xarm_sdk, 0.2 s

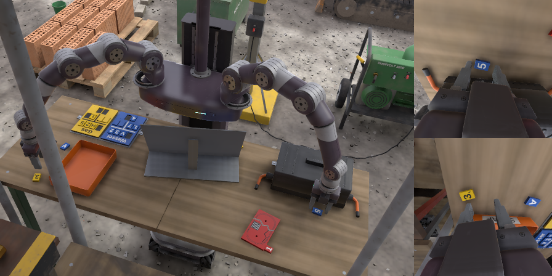R 437 -519 65, -2 0 -100, -97 -25 2, 50. L 272 603 45, 0 0 -100, -8 -100 1, 50. Base. Camera 1286 403 1270, -70 -18 -69, -30 95 5
right.set_servo_cartesian([436.7, -518.9, 65.0, 179.1, 0.3, -75.2])
right.set_gripper_position(450)
left.set_servo_cartesian([272.3, 602.6, 45.0, 179.7, 0.1, -4.3])
left.set_gripper_position(450)
base.move(0.0, 0.0, 0.0)

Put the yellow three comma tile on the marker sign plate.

right.set_servo_cartesian([468.3, -519.3, 53.0, 179.7, -0.1, -73.0])
left.set_servo_cartesian([271.9, 602.6, 44.9, 179.7, 0.1, -4.4])
base.move(0.0, 0.1, 0.0)
